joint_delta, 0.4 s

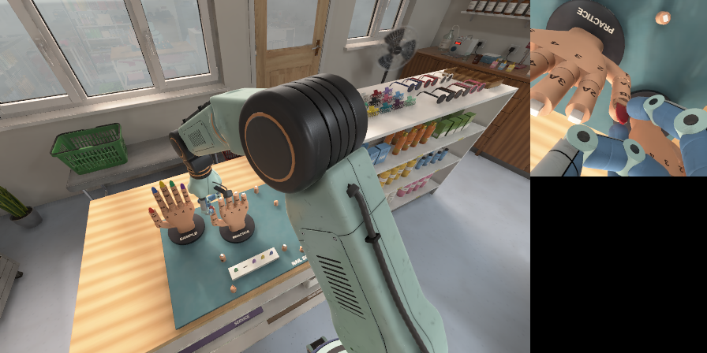R joints -16 26 90 -5 56 -71, 507 137 185, 3 -3 -100, 0 100 -3, 24, tips 0 27 99, 14 8 147, -14 8 146. Torso joints 276. Base. Camera 47 173 712, 66 -32 -68, -44 -90 0

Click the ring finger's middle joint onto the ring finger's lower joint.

R499490491501519499501t500500500i499499500m500500500
